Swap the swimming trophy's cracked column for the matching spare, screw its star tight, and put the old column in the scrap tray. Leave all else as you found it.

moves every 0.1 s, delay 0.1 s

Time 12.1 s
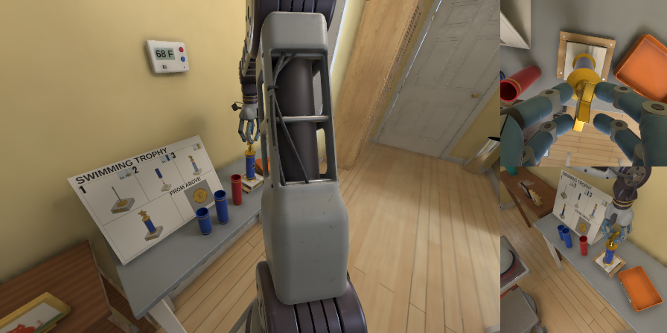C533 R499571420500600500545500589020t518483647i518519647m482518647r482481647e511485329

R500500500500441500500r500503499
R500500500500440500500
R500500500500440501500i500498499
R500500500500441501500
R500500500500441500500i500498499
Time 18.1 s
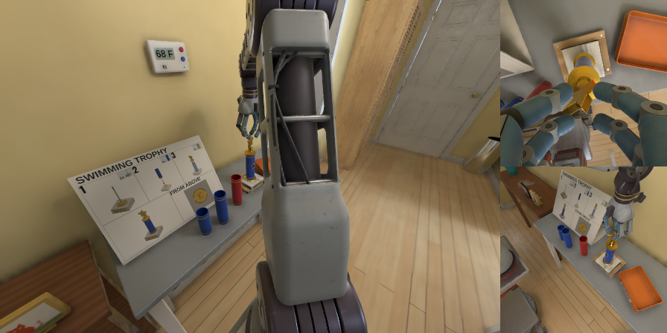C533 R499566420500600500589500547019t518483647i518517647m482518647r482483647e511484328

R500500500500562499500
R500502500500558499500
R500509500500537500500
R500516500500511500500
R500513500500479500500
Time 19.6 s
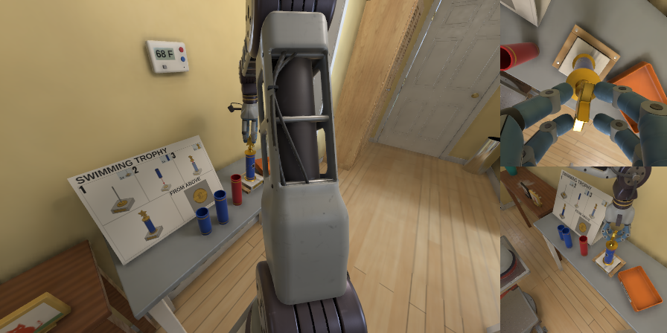C533 R499571420500600500504500600019t518483647i518518647m482518647r482481647e511485329

R500500500500441500500r500502499
R500500500500441500500r500503499
R500500500500440500500
R500500500500440500500
R500499500500447500500
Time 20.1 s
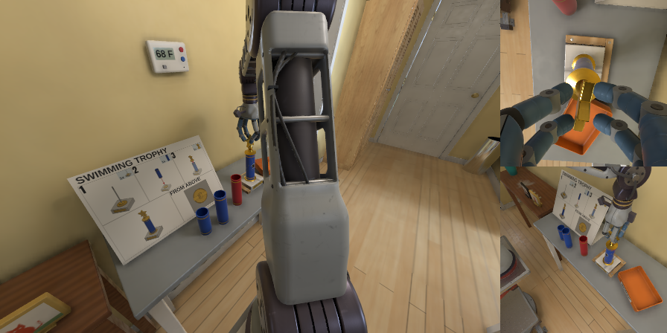C533 R499571420500600500414500551019t518483647i518518646m482518647r482482647e511485329

R500492501500481500500
R500486501500519500500
R500487500500545500500r500502499
R500493500500557500500i500500501r500499500
R500497500500561500500
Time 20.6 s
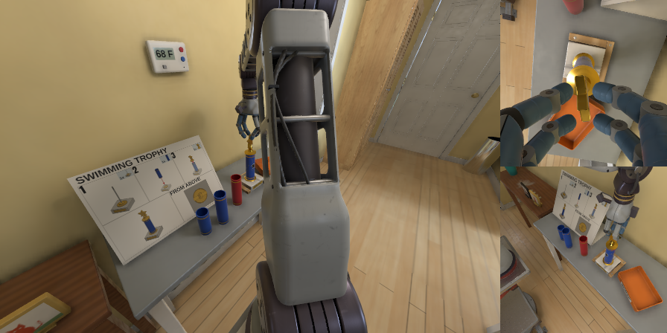C533 R499566420500600500420500560018t518483647i518517646m482518647r482484646e511484328

R500499500500562500500
R500500500500562500500
R500500500500562500500
R500500500500562500500
R500500500499562500500
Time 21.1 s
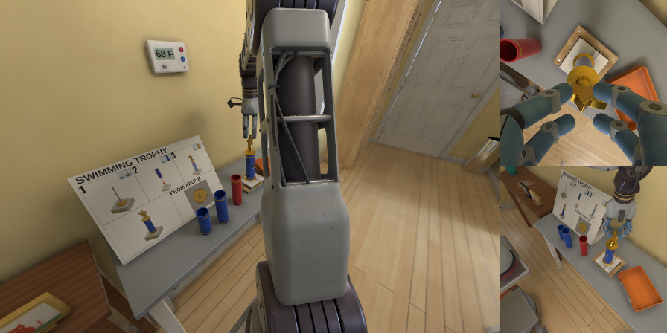C533 R499566420500600500519500598018t518483647i518517647m482518647r482483646e511484328

R500500500499562499500
R500501500500562499500
R500500500500562499500
R500500500500562500500
R500500500500562500500
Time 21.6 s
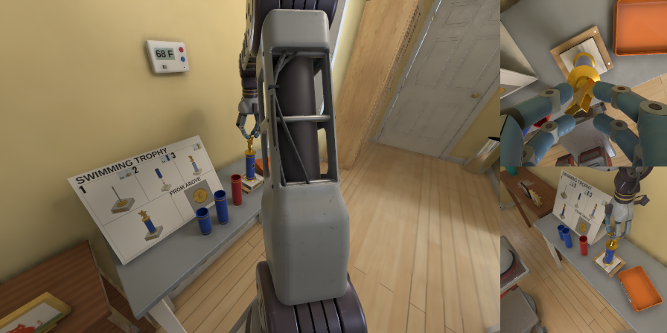C533 R499566420500600499597500526018t518483647i518517647m482518647r482483646e511484329

R500501500500558499500
R500509500500538499500
R500516500500511500500
R500513499500479500500
R500506500500454500500
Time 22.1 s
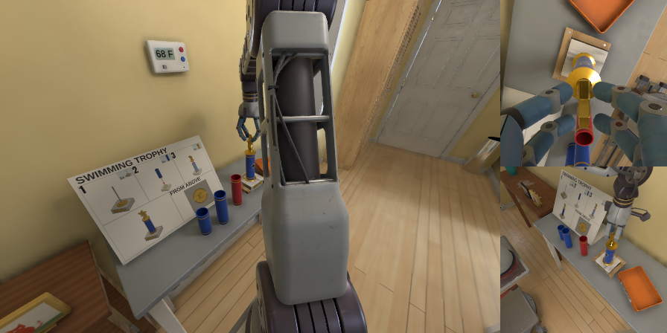C533 R499570420500600500594500465018t518483647i518517647m482518647r482483646e511485329

R499501500500443500500
R500501500500441501500i500500499
R500500500500440501500
R500500500500440501500i500499499
R500500500500440500500
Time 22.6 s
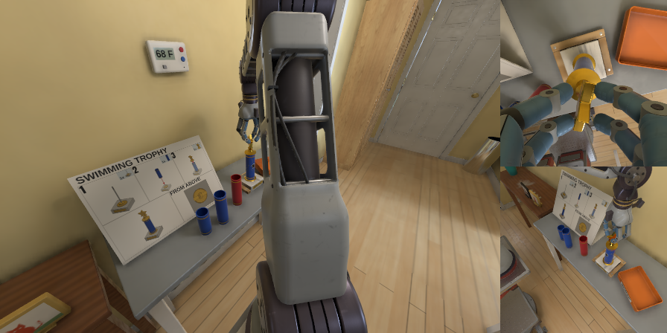C533 R499571420500600500578500562020t518483647i518519647m482518647r482482647e511485329

R500500500500441500500
R500500500500441501500
R500500500500440501500i500498499
R500500500500440501500r500502500
R500500500500441500500
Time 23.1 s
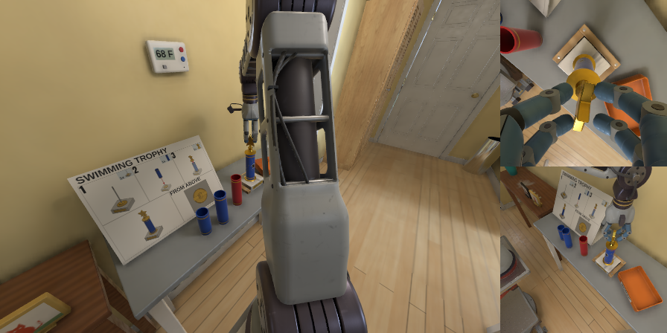C533 R499571420500600500483500598020t518483647i518518646m482518647r482481647e511485329

R500500500500441500500i500498500
R500500500500440500500
R500500500500440501500i500498500
R500500500500444501500r500503499
R500500501500465500500
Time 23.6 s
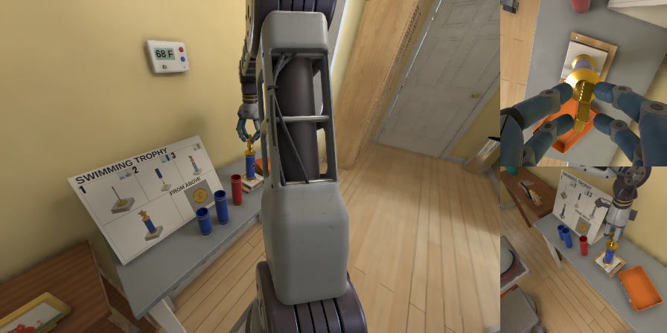C533 R499571420500600500405500532019t518483647i518518647m482518647r482482647e511485329

R500500501500486500500
hold
Ri500499500
R500499500500503500500i500499500
R500493500500516500500i500501500
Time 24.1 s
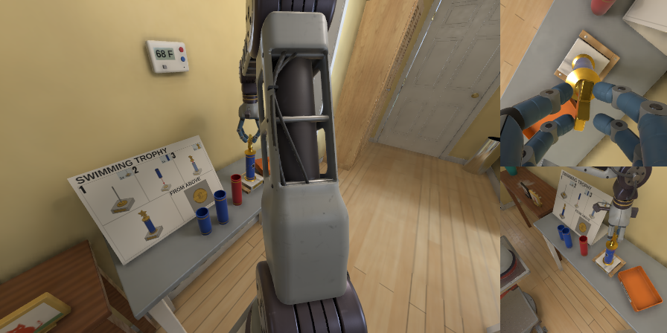C533 R499571420500600500401500511018t518483647i518517647m482518647r482482647e511485329

R500486500500532500500
R500487500500547499500i500501500r500501500
R500492500500557499500r500499500
R500497500500561500500
R500499500500562500500
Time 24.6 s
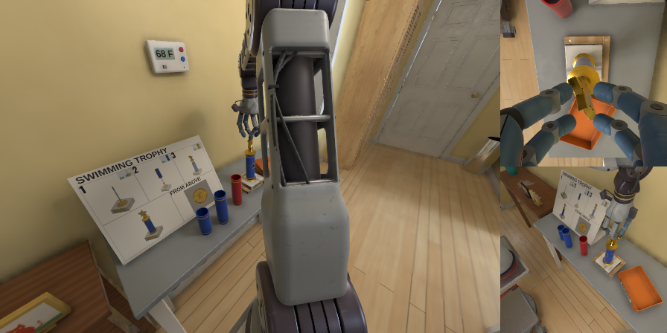C533 R499566420500600500434500575019t518483647i518518647m482518647r482484646e511484328

R500500500500562500500
R500500500500562499500
R500500500500562499500
R500501500500562500500
R500500500500562500500
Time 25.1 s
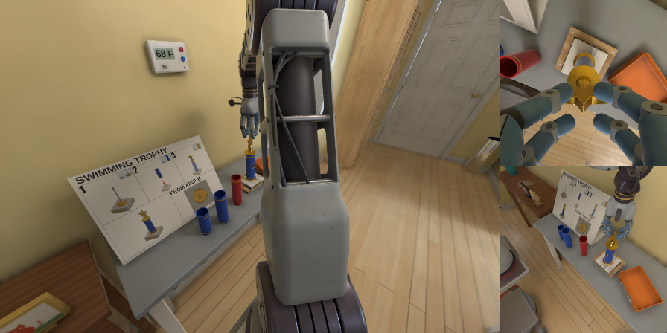C533 R499566420500600500539500592019t518483647i518518647m482518647r482483646e511484328

R500500500500562500500
R500500500500562499500
R500500500500562499500
R500500500500562500500
R500502500500558500500
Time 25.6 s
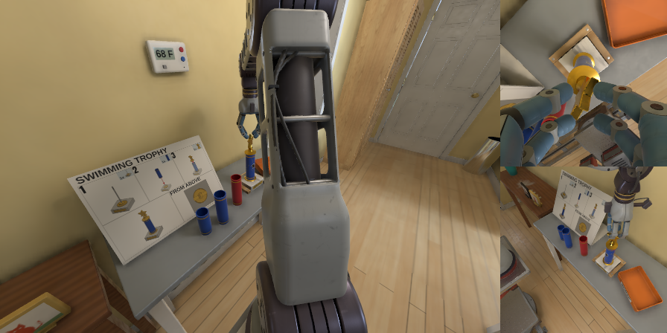C533 R499566420500600500600500493019t518483647i518518647m482518647r482483646e511484328

R500509500500537500500
R500516500500511500500
R500513499500479500500
R500505500500455500500
R500501500500443500500
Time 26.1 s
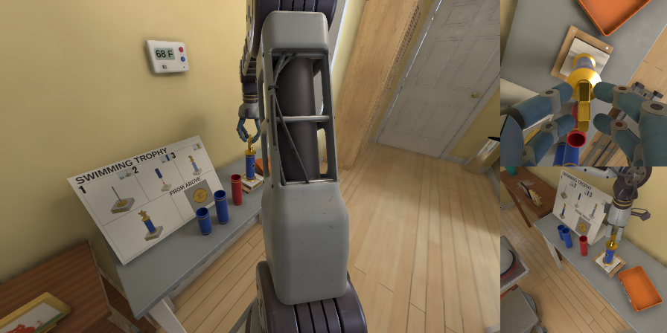C533 R499571420500600500598500482019t518483647i518518647m482518647r482483646e511485329

R500500500500441500500
R500500500500440500500i500499500
R500500500500440501500r500501500
R500500500500441501500
R500500500500441501500i500498500
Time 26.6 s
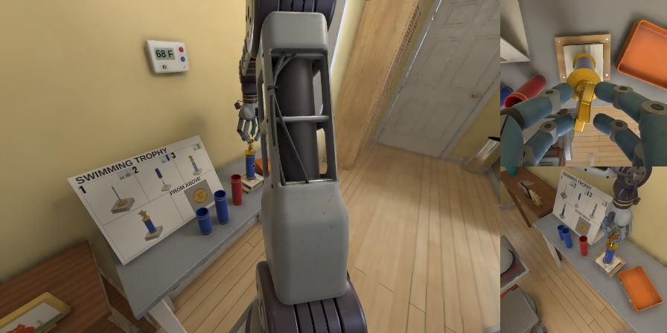C533 R499571420500600500563500578020t518483647i518519647m482518647r482482647e511485329

R500500500500440500500
R500501500500440500500i500498499
R500501500500441501500r500502500
R500500500500441501500i500498499
R500500500500441500500
